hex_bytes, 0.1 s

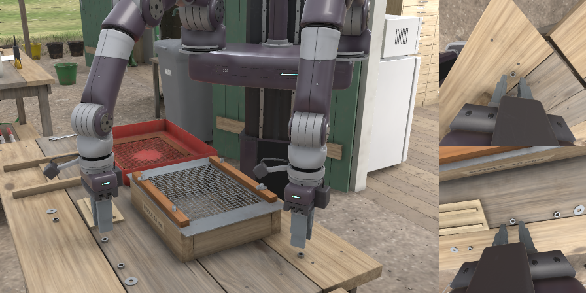R -248 485 864, 0 100 -1, 52 -1 -86, 26. L 161 486 806, -1 100 -1, -48 -1 -88, 26. Base. Camera 532, 0 34 94, 100 0 0

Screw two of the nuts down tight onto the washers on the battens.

80A7FC82B800800800B847FF804825800800800B81800800800
